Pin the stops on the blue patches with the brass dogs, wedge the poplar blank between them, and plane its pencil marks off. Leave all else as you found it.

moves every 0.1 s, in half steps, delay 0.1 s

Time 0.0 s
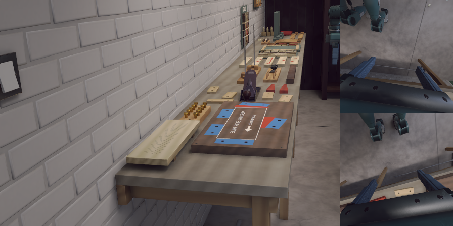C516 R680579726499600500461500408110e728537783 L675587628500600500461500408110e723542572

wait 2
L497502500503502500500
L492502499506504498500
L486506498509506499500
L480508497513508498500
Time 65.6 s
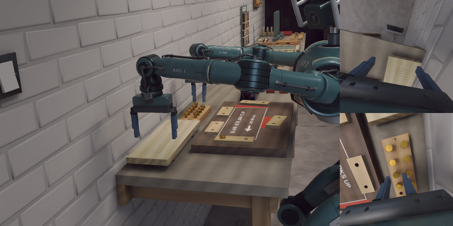C516 R521607700496599490405500531031e595567724 L479598551500600500405500530110e547549519

R489532599
R493540559
R497538520
R500526500
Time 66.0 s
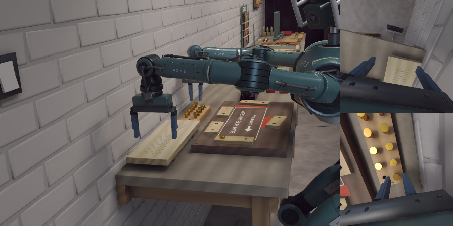C516 R519614717496599489405500530031e595570725 L479598551500600500405500530110e547549519

hold
hold
hold
R499498498500500500478
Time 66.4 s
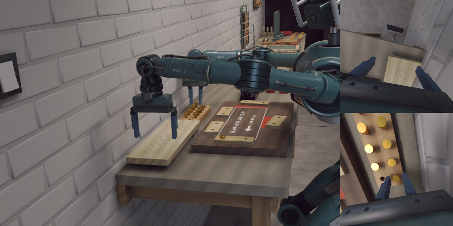C516 R519616717496599490405500531031e596571725 L479598551500600500405500530110e547549519

hold
hold
hold
R500500500
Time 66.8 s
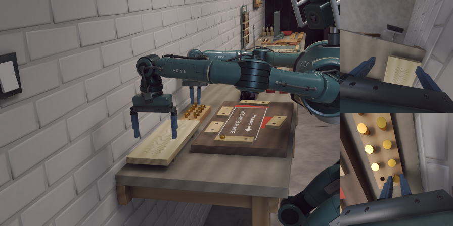C516 R519616717496599490405500531018e595570725 L479598551500600500405500530110e547549519

hold
R500488500
R500466500
R500440490
R506424471
R514434441
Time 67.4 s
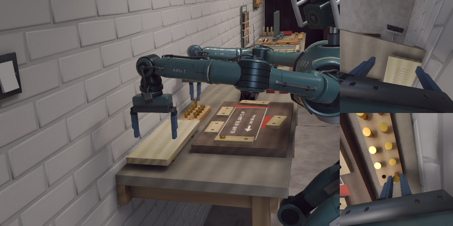C516 R519607716496599490405499531018e595566724 L479598551500600500405500530110e547549519

R525466404
R532492382
R534500375
R535500373
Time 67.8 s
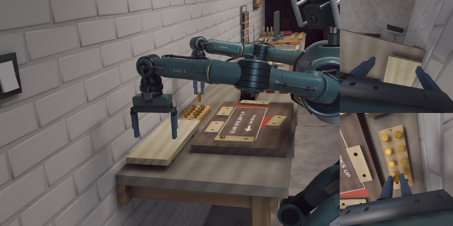C516 R525601696496599491405499530018e595565724 L479598551500600500405500530110e547549519

R534500371
R532500372
R533500374e465494464
R533500376e464490459
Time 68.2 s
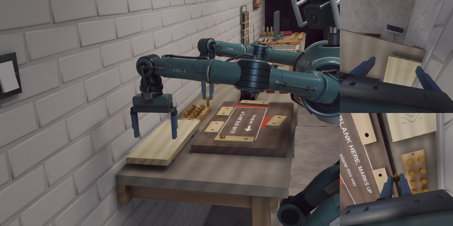C516 R532601666496599491405499531018e589565719 L479598551500600500405500530110e547549519

R533500374e461486452
R533500374e457492442
R533498374e455492434
R533498376e457490425
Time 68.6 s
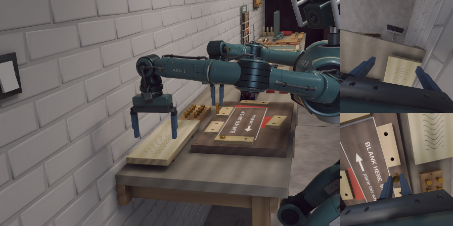C516 R538601643496599491405499531018e580562706 L479598551500600500405500530110e547549519

R533500374
R533500376
R533498374497500500500
R531498375
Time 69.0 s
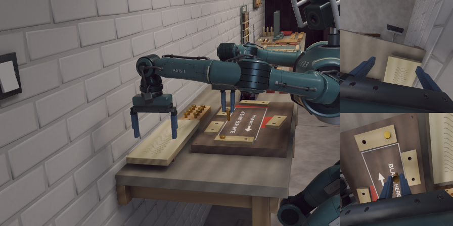C516 R545601616497599491405500530018e572560688 L479598551500600500405500530110e547550519

R531500375
R529506389
R523516418
R514520451
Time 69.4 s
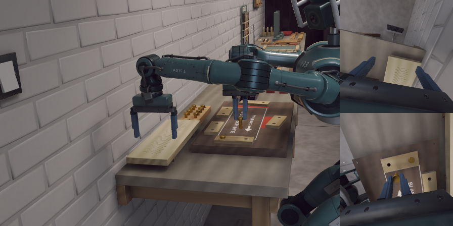C516 R552602590497599490405500531018e569559668 L479598551500600500405500530110e547550519

R507512478
hold
hold
R498500501
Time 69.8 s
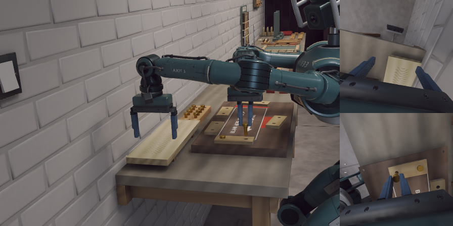C516 R553604587497599490405500531018e569559666 L479598551500600500405500530110e547550519

hold
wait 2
R501514502504500502500
R502526503507500503500
R503534500
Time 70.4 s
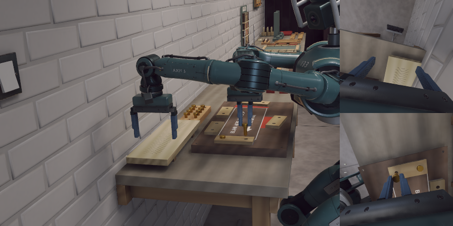C516 R553606588496600491405499531018e569560665 L479598551500600500405500530110e547550519

R502536499503500500500
R500536500
R500532500
R500520500
